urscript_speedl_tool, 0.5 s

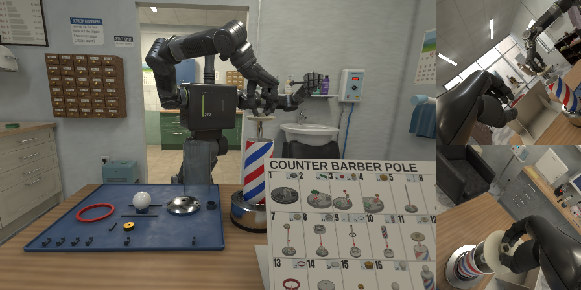R 131 37 650, 3 100 2, 96 -3 29, 18, tips 15 31 124, 24 65 125, 6 64 124, -10 42 56, -22 41 51. L 388 -29 938, -24 71 -66, 36 69 62, 16, tips 15 -31 124, 21 -62 125, 4 -62 126, -12 -62 122, -28 -65 109. Base. Camera 397, 0 22 98, 100 -2 0

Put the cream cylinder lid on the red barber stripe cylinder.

speedl(in_tool([-0.001, -0.001, 0.051, 0.00, 0.00, 0.00]), a=5) # right
rq_move(247) # right
set_thumb([0.000, 0.000, 0.000]) # right
set_index([0.000, 0.000, 0.000]) # right
set_middle([0.000, 0.000, 0.000]) # right
set_ring([0.000, 0.000, 0.000]) # right
set_little([0.000, 0.000, 0.000]) # right
speedl(in_tool([0.000, 0.000, 0.000, 0.00, 0.00, 0.00]), a=5) # left
rq_move(213) # left
set_thumb([0.000, 0.000, 0.000]) # left
set_index([0.000, 0.000, 0.000]) # left
set_middle([0.000, 0.000, 0.000]) # left
set_ring([0.000, 0.000, 0.000]) # left
set_little([0.000, 0.000, 0.000]) # left
set_base([0.000, 0.000, 0.000])
